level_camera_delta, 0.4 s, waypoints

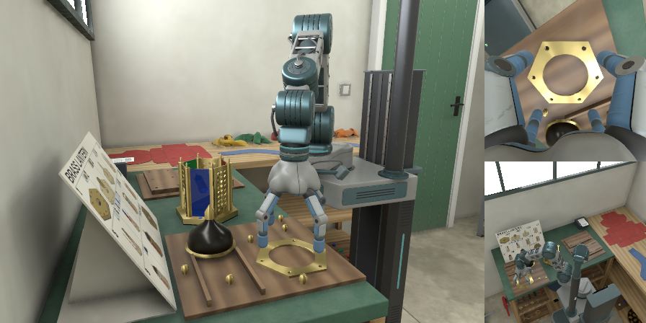R 104 321 683, 0 100 0, -84 0 -55, 136, tips 0 -77 158, 77 0 157, 0 77 157, -77 0 157. Base. Camera 394, 0 24 97, 100 1 0

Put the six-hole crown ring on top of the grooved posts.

R500544499500500499500t500500499i500500500m500500500r500500500 B500500500
